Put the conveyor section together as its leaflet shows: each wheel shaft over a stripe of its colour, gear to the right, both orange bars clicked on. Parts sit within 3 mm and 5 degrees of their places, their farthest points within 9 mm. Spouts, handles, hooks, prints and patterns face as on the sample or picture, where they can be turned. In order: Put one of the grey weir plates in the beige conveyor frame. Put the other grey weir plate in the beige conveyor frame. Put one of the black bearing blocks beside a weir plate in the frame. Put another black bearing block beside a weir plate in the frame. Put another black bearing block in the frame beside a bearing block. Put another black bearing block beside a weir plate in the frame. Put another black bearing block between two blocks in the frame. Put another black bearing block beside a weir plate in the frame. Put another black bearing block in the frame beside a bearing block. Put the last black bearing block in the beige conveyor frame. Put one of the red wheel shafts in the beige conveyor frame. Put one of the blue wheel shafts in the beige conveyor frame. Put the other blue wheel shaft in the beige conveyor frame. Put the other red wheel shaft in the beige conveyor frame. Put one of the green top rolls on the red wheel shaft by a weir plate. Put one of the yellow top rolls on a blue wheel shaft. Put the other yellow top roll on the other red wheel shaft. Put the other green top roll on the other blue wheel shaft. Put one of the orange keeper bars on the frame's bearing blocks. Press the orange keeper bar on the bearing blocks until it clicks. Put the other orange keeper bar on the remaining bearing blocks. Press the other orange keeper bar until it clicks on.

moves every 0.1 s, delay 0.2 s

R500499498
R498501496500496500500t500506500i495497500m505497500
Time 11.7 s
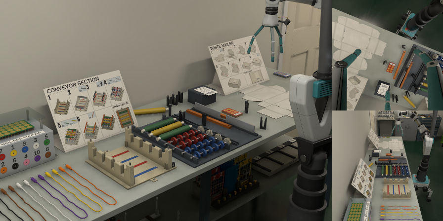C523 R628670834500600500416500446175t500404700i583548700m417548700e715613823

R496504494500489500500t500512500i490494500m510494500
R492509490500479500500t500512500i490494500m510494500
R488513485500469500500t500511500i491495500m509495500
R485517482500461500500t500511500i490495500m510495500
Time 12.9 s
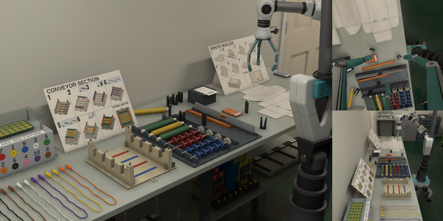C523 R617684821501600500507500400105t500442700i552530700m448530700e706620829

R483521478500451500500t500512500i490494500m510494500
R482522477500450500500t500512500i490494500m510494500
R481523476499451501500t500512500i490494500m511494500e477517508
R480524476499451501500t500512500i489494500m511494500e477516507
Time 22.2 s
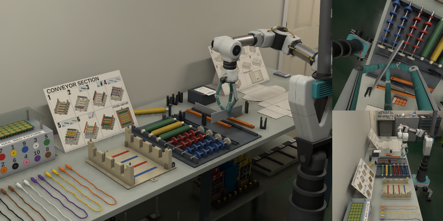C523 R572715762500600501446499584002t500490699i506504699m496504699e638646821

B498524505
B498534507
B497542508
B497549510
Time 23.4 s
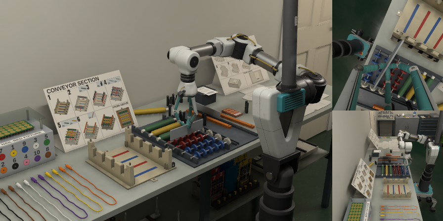C523 R521715717500600501438500579002t500490699i506504699m496504699e585646783

B496558512
B497552511
B497544509
B497536508
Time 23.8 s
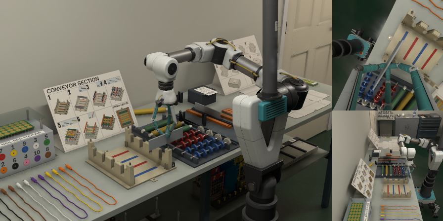C523 R499715695500600501435500576002t500490699i506504699m496504699e561646764

B498528506
B499519504
B500509502
hold
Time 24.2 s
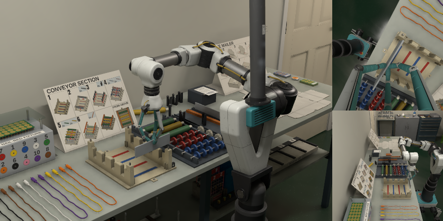C523 R488715683501600501434500575002t500490699i506504699m496504699e546646752

hold
hold
hold
R499500497500500500500
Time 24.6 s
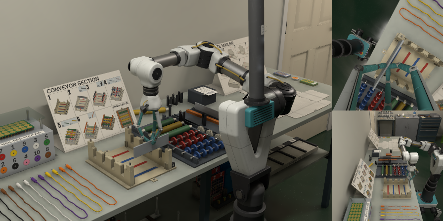C523 R487715683500600500434500575002t500490699i506504699m496504699e545646751

hold
hold
hold
R496507495
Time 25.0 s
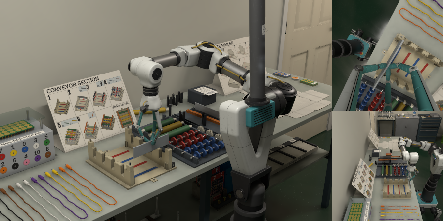C523 R487715682500600500434500575002t500490699i506504699m496504699e544646750

R493513491
R493513491
hold
hold
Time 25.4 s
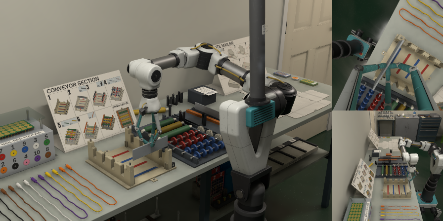C523 R486718681500600500434500575002t500490699i506504699m496504699e543647749

hold
hold
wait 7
R500499499500500497500
R499500500501500495500
